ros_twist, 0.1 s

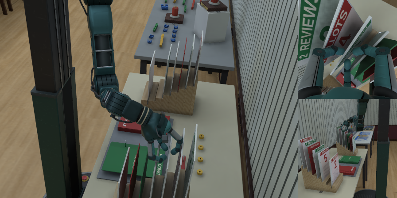R 416 -374 1074, 46 1 -89, -89 -1 -46, 25, tips 0 -16 143, 20 12 137, -20 11 136. Base. Camera 445 -1264 1900, -10 82 -57, 99 16 6

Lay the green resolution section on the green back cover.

twist: {linear: {x: 0.000, y: 0.000, z: 0.000}, angular: {x: 0.00, y: 0.00, z: 0.00}}
gripper: {position: 0.017}
thumb: {thumb_x: 0.000, thumb_y: 0.039, thumb_z: -0.006}
index: {index_x: 0.000, index_y: 0.000, index_z: 0.000}
middle: {middle_x: 0.000, middle_y: 0.000, middle_z: 0.000}
cmd_vel: {linear: {x: 0.000, y: 0.000}, angular: {z: 0.00}}
